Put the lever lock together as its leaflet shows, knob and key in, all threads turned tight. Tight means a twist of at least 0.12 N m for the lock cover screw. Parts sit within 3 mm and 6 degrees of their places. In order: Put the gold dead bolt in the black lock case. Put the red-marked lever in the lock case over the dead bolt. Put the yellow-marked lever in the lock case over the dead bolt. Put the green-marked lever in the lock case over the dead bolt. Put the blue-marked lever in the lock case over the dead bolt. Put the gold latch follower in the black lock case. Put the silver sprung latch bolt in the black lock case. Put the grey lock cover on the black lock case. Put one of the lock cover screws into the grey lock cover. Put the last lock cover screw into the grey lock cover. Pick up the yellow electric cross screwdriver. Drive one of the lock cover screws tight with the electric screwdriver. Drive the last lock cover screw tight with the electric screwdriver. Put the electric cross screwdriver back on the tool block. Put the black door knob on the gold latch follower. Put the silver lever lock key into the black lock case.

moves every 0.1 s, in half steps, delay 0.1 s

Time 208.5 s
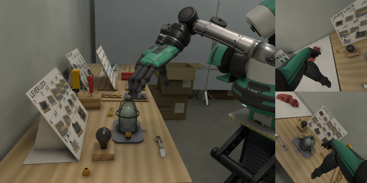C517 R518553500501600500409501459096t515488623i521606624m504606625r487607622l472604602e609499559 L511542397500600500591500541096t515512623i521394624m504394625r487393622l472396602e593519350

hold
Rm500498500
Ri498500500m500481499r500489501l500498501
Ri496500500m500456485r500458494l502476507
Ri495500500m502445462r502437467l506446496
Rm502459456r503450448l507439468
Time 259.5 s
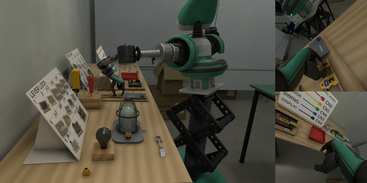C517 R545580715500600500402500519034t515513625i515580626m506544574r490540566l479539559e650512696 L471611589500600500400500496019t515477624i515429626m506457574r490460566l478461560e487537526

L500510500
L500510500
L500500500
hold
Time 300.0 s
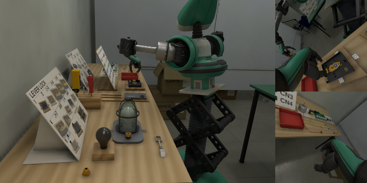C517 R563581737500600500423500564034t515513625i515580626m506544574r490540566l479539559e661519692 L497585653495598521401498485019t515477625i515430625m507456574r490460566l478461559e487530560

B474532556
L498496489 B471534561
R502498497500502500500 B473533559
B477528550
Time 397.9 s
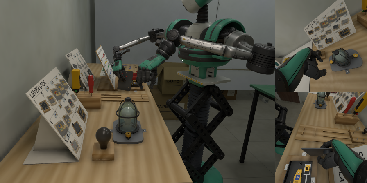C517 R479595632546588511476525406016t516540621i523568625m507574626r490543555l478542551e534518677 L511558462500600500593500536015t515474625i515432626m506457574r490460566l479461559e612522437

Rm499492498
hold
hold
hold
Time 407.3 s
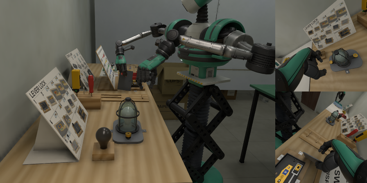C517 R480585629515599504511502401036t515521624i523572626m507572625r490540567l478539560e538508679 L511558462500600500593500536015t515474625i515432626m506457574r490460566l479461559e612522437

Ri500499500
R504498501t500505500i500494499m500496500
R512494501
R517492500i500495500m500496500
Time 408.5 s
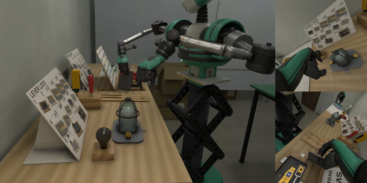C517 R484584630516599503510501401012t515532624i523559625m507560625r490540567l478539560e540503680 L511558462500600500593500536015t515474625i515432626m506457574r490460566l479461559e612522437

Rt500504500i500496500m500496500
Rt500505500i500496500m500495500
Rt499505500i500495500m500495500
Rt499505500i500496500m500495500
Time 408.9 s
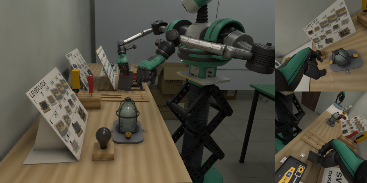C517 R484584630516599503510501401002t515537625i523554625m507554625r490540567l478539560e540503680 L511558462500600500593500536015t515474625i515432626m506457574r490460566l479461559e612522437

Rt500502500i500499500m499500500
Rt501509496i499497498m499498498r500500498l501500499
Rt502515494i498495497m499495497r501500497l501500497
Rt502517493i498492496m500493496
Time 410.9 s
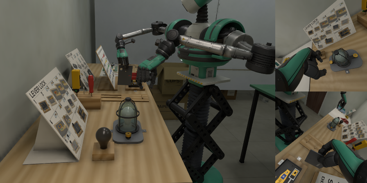C517 R482571620514599507526503403000t515540624i523553625m506553625r490542556l478541551e536510679 L511558462500600500593500536015t515474625i515432626m506457574r490460566l479461559e612522437

R482468426503466502500
R482468426506466502500
R484468427506464502500
R484468430505464503500
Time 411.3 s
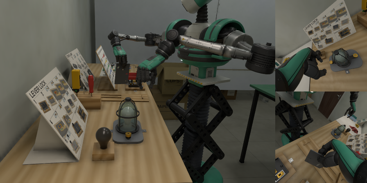C517 R478565605510599513549507413000t515540624i523553625m506553625r490542556l478541551e522530667 L511558462500600500593500536015t515474625i515432626m506457574r490460566l479461559e612522437

R486470434503466502500e438522431
R488470437503468502500e442498437
R487470436503468502500e445484439
R487472436503472502500e450476440
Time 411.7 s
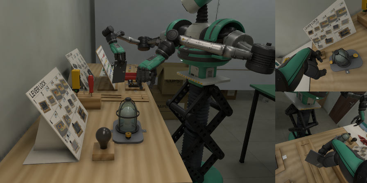C517 R475559592505598517569509428000t515540624i523553625m506553625r490542556l478541551e510532652 L511558462500600500593500536015t515474625i515432626m506457574r490460566l479461559e612522437

R488476447503476502500e462474450
R491480461503482502500e474476464
R497490480500490503500e485488480
R499496494e496494495
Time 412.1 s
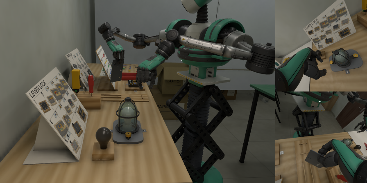C517 R473555583501598520578512438000t515540624i523553625m506553625r490542556l478541551e504528644 L511558462500600500593500536015t515474625i515432626m506457574r490460566l479461559e612522437

hold
hold
hold
hold
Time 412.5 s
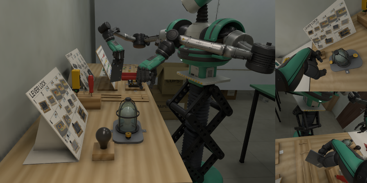C517 R472555583501598519578512438000t515540624i523553625m506553625r490542556l478541551e504527644 L511558462500600500593500536015t515474625i515432626m506457574r490460566l479461559e612522437

B497500502
B487498510
R504496501500500500500 B473495521
B460492531
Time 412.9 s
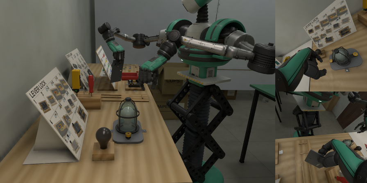C517 R474556582501598520579511440000t515540624i523553625m506553625r490542556l478541551e505527644 L515559461501600500593499538015t515474625i515432626m506457574r490460566l479461559e615522438

B450491538
B443489544
B440488547
B441488546
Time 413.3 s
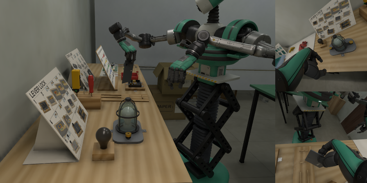C517 R496555580498598519586512451000t515540624i523553625m506553625r490542556l478541551e517527645 L552558466500600500587500550015t515474625i515432626m506457574r490460566l479461559e656522458

B445490542
B453491537
B464493528
B477496517
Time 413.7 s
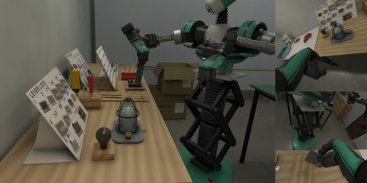C517 R511555581496598519591512460000t515540624i523553625m506553625r490542556l478541551e524527647 L578558474500600500581501558015t515474625i515432626m506457574r490460566l479461559e679522473

hold
hold
hold
hold
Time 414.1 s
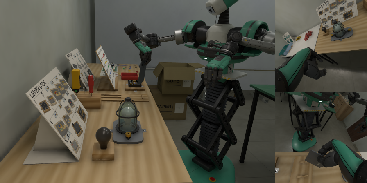C517 R513556581496598519592511462000t515540624i523553625m506553625r490542556l478541551e526527648 L582558475500600500580500560015t515474625i515432626m506457574r490460566l479461559e687522478

hold
hold
hold
Rt501514495m500491495r500501499
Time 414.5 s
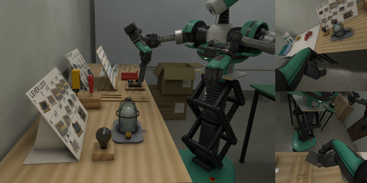C517 R513555581496598519592512462000t515540624i523553625m506553625r490542556l478541551e527527648 L583558475500600500580500560015t515474625i515432626m506457574r490460566l479461559e687522478

hold
hold
R505518479500490503500e496494482
R505540455502478504500e492488460
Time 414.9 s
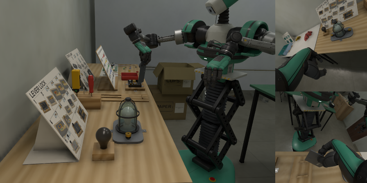C517 R513557579495598519592512464000t515540624i523552625m508552625r490543556l478541551e526527647 L583558475500600500580500560015t515474625i515432626m506457574r490460566l479461559e687522478

R505556437504472505500e491492437
R504564429503468507500e494496427
R505568427503466507500e499498418
R507566431503466507500e504504415
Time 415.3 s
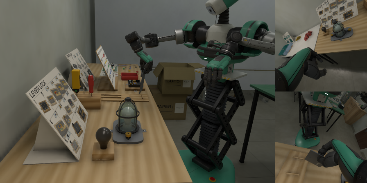C517 R514571565487597519598516486000t515539624i523552625m508552625r490543556l478541551e525526631 L582558475500600500580500560015t515474625i515432626m506457574r490460566l479461559e687522478

R509558443503472510500
R513552458502480511500
R518544478500490514500
R523542495499496519500
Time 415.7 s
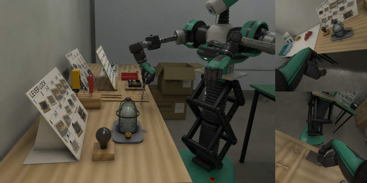C517 R516583556477595519597523501000t515539624i523552625m508552625r490543556l478541551e527529621 L583558475500600500580500560015t515474625i515432626m506457574r490460566l479461559e687522478

R533536502499500526500
R545530503497500532500
R553530501496500537500t502516494i499494498m498492496
R553538501498500538500
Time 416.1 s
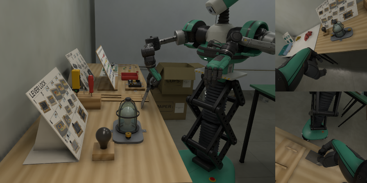C517 R523588556459590517591541501000t515539624i523552624m508552624r490543556l478541551e527530624 L583558475500600500580500560015t515474625i515432626m506457574r490460566l479461559e687522478

R548542502499500539500
R546542501498500538500
R546546501498500538500e506512482
R543550501499500536500
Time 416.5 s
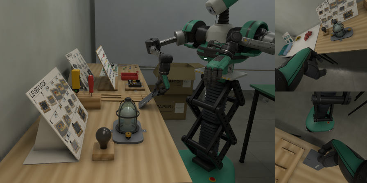C517 R532597556435575516576565501000t515540624i524553625m507552625r490543556l478541551e528533625 L582558475500600500580500560015t515474625i515432626m506457574r490460566l479461559e687522478

R536548501500500534500
R529546501500500532500
R520542500497500528500
R514538500498500523500
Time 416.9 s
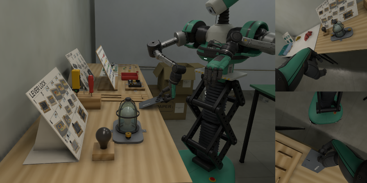C517 R539608557418554516555583500000t515540624i524553625m507552625r490543556l478541551e531539617 L583558475500600500580500560015t515474625i515432626m506457574r490460566l479461559e687522478

R512536501499498522500
R510536500499498522500
R507536500499500519500
R506530499498500516500
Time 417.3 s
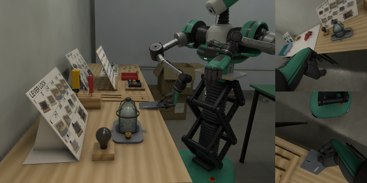C517 R540615557411542516543591500000t515540624i524553625m507553625r490543556l478541551e534542613 L583558475500600500580500560015t515474625i515432626m506457574r490460566l479461559e687522478

R504518501500500510500
hold
Rt502514495i498492497m499491495
R500500500498498499500
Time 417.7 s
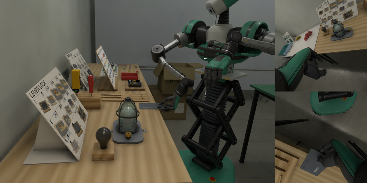C517 R541618557408536516537593499000t516540624i524553625m507553625r490543556l478541551e536545611 L583558475500600500580500560015t515474625i515432626m506457574r490460566l479461559e687522478

hold
R499498502500500500500
Rt501511496i498493497m498493496
Rt500504499i499498499m499498499
R500500500t500499500i500501500m500501500
Ri500501500m501501500
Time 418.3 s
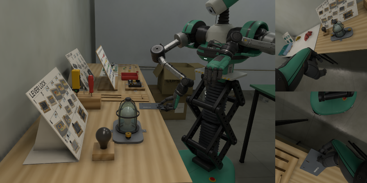C517 R541618557408537515537593499000t516540624i524554625m506553625r490543556l478541551e536545611 L583558475500600500580500560015t515474625i515432626m506457574r490460566l479461559e687522478

Rt500498500i500501500m501501500
Rt500497500i500502500m500502500
Rt500494500i500506500m500507499r500499501l500499501
Rt500489500i501512499m500513499r500499502l501498503
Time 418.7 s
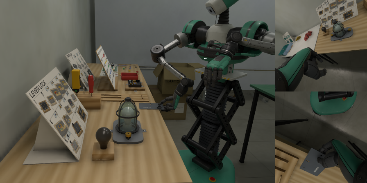C517 R540618557408537515537593499007t516536624i524558626m507558626r490543556l478541551e536545611 L583558475500600500580500560015t515474625i515432626m506457574r490460566l479461559e687522478

Rt500484500i500515499m499516499r500499505l500498505
Rt500482500i500517499m499516500r500499504
Rt500483500i499515500m499515500r500499506l500500502
Rr500499505l500501503
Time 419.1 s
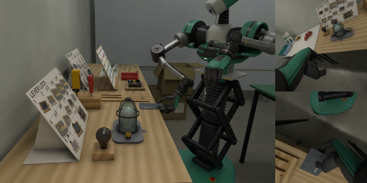C517 R541618557408537515537593499046t515517624i524578625m507578625r490541561l478539556e536545611 L583558475500600500580500560015t515474625i515432626m506457574r490460566l479461559e687522478

Rm500505500r500499504
Rr500500502l501500502
Rl501500501
Rl500500501
R503498500498500499500l500500501
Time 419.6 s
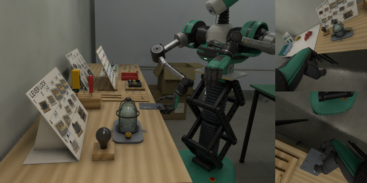C517 R541618557408537515537593499057t515511624i523582625m506583625r490540566l479540558e536545611 L583558475500600500580500560015t515474625i515432626m506457574r490460566l479461559e687522478

R524496497495504489500
R542492493492510477500
R536486491488512469500l500499501
R514482490486512468500
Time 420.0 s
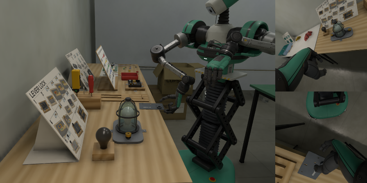C517 R546617556414547518547588494057t515511624i523582625m506583625r490540566l479540559e536546612 L583558475500600500580500560015t515474625i515432626m506457574r490460566l479461559e687522478

R500478490486514468500
R493476490486514468500
R491476489487512466500
R489476487487512466500
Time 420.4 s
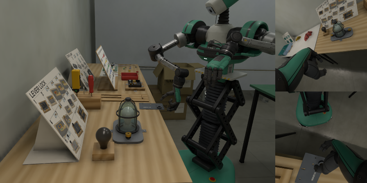C517 R547612553432571519567571478057t515511624i523582625m506583625r490540566l478539560e533544621 L583558475500600500580500560015t515474625i515432626m506457574r490460566l479461559e687522478

R487480488486514468500
R484486488488514469500
R480492490488512469500
R480496490486512468500e497496528
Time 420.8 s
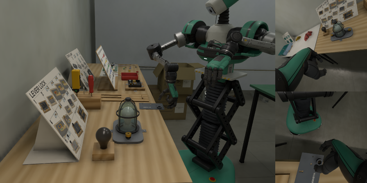C517 R545610551450585518578553467057t515511624i523582625m506583625r490540566l478539560e531543626 L583558475500600500580500560015t515474625i515432626m506457574r490460566l479461559e687522478

R477498491486512468500
R477498491486514468500
R479500492486514468500
R479498492487512471500
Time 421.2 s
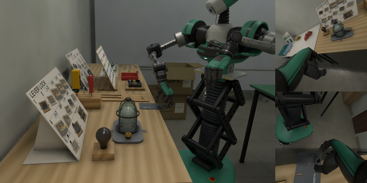C517 R541610548476596512584527453057t515511624i523582625m506583625r490540566l478539560e531544632 L583558475500600500580500560015t515474625i515432626m506457574r490460566l479461559e687522478

R486500495491506481500
R494500498497502493500
hold
hold
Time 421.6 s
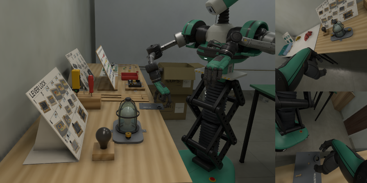C517 R539610547485598509585518450057t515511624i523582625m506583625r490540566l478539560e532545633 L583558475500600500580500560015t515474625i515432626m506457574r490460566l479461559e687522478

hold
hold
R500512500500498500500
R500526500500494500500
R500530500
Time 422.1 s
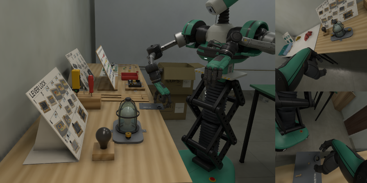C517 R539612547484598509585518451057t515511624i523582625m506583625r490540566l478539560e532545633 L583558475500600500580500560015t515474625i515432626m506457574r490460566l479461559e687522478

R500522500
R499512502
hold
R502500501
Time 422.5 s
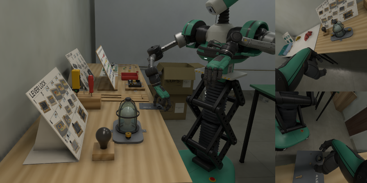C517 R539616547484598509586518453057t515511624i523582625m506583625r490540566l478539560e533547632 L583558475500600500580500560015t515474625i515432626m506457574r490460566l479461559e687522478

hold
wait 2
Rt500506500i500495500m500495500
hold
Ri500495500
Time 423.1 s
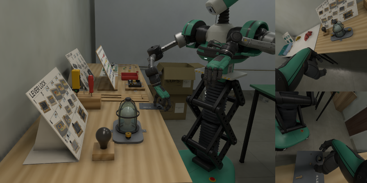C517 R539616547484598509586518452055t515512624i523581625m506582625r490540566l478539560e533547632 L583558475500600500580500560015t515474625i515432626m506457574r490460566l479461559e687522478

Rt499504500i500495500m500501500
Rt499504500
Ri500501500
Rt500499500i500501500
Rt501506500i500496500m500496500l501500499
Rt501513498i499492499m500493499r500500497l501500497
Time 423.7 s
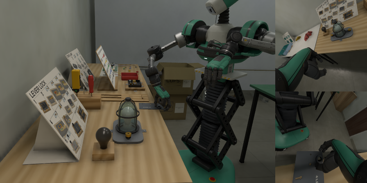C517 R539616548484598509586518452046t515518624i524577625m506580625r490540566l478539560e533547632 L583558475500600500580500560015t515474625i515432626m506457574r490460566l479461559e687522478

Rt501517497i499491499m500491499
R500494500r500500497l501500497
R500484500t501518496i499489498m500492498r500500497l501501497
R500474500i499488498
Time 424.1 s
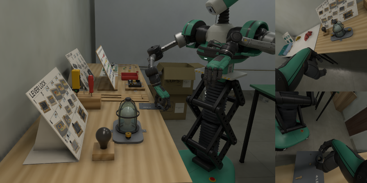C517 R539615548484598509586518452040t515521624i524575625m506576625r490540562l479539556e533547632 L583558475500600500580500560015t515474625i515432626m506457574r490460566l479461559e687522478

R500470500r500500497l500500498
R500476500t502517496m500495499r499500497l500500498
hold
R500496500
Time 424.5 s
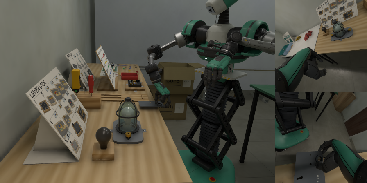C517 R539610548484598509586518452039t514521624i525575625m506574624r490540559l479539553e532545633 L583558475500600500580500560015t515474625i515432626m506457574r490460566l479461559e687522478

Rt503517496r500501498l500501498
hold
R498484503500502500500
R493460513500508500500
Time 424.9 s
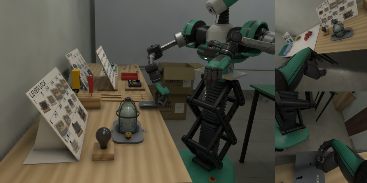C517 R539610548485598509586518452039t515521624i525575625m506574624r490541557l479540552e532545633 L583558475500600500580500560015t515474625i515432626m506457574r490460566l479461559e687522478

R488444523502510501500r500502499l500501499
R485442531502510501500
R482450536500514500500e490472545
R480464542500520500500e493474551
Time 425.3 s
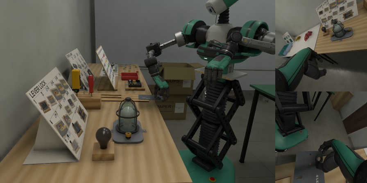C517 R537600552485598510583518447039t515521624i525575625m506574624r490542556l478541551e530542639 L583558475500600500580500560015t515474625i515432626m506457574r490460566l479461559e687522478

R473480552503528500500
R465492566503534500500
R460496577503538500500
R459498581500538500500
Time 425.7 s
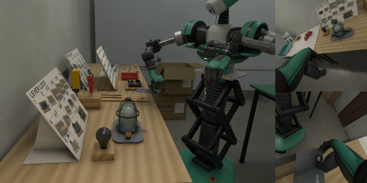C517 R531595563487598513571518432039t515521624i525575625m506574624r490543556l478541551e530537652 L583558475500600500580500560015t515474625i515432626m506457574r490460566l479461559e687522478

R458498583500538500500
R458500583503540500500i497487497
R459500581503540500500
R459500581503538500500
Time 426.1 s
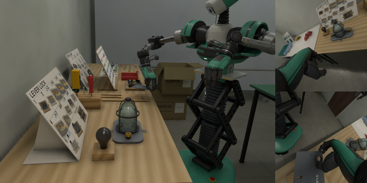C517 R522595580492598517549518415039t515521624i525575625m506574624r490543556l478541551e535531670 L583558475500600500580500560015t515474625i515432626m506457574r490460566l479461559e687522478

R458498583503538500500
R458498583503540500500
R458500583503540500500
R458498583503538500500
